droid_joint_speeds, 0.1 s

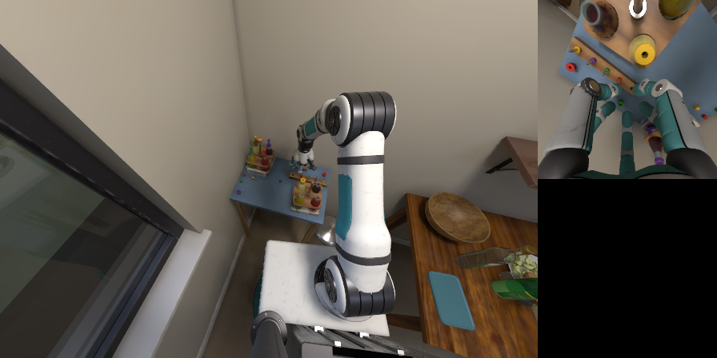R joints -10 43 98 -6 37 -49, 619 81 171, 5 -6 -100, 44 90 -3, 39, tips 0 -27 147, 25 -8 147, 16 22 147, -17 22 146, -26 -9 146. Torso joints 862. Base. Camera 13 195 945, 55 6 -83, 10 -99 0

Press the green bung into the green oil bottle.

[-0.09, 0.62, -0.74, -0.31, 0.02, 0.45, 0.75, 0.000, 0.000, 0.000, 0.000, 0.000, 0.000, 0.000, 0.000, 0.000, 0.000, 0.000, 0.000, 0.000, 0.000, 0.000, 0.000, 0.000, 0.000, 0.00]
